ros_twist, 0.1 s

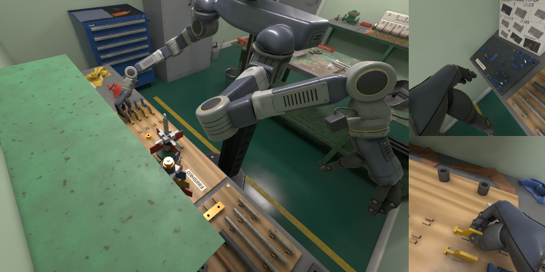R 513 -279 50, -9 41 -91, 98 20 0, 1, tips 15 38 124, 24 55 126, 7 54 126, -10 40 65, -21 39 59. L 179 619 423, 0 0 -100, 2 -100 0, 96, tips 15 12 123, 21 -106 124, 4 -106 125, -13 -107 122, -28 -104 102. Base. Camera 584 617 791, -38 -56 -74, -86 50 7

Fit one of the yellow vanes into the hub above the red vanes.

right_twist: {linear: {x: 0.000, y: 0.000, z: 0.019}, angular: {x: 0.00, y: 0.00, z: 0.00}}
right_gripper: {position: 0.000}
right_thumb: {thumb_x: 0.000, thumb_y: 0.000, thumb_z: 0.000}
right_index: {index_x: 0.000, index_y: 0.000, index_z: 0.000}
right_middle: {middle_x: 0.000, middle_y: 0.000, middle_z: 0.000}
right_ring: {ring_x: 0.000, ring_y: 0.000, ring_z: -0.011}
right_little: {little_x: 0.006, little_y: 0.000, little_z: -0.011}
left_twist: {linear: {x: 0.000, y: 0.000, z: 0.000}, angular: {x: 0.00, y: 0.00, z: 0.00}}
left_gripper: {position: 0.096}
left_thumb: {thumb_x: 0.000, thumb_y: 0.000, thumb_z: 0.000}
left_index: {index_x: 0.000, index_y: 0.000, index_z: 0.000}
left_middle: {middle_x: 0.000, middle_y: 0.000, middle_z: 0.000}
left_ring: {ring_x: 0.000, ring_y: 0.000, ring_z: 0.000}
left_little: {little_x: 0.000, little_y: 0.000, little_z: 0.000}
cmd_vel: {linear: {x: 0.000, y: 0.000}, angular: {z: 0.00}}
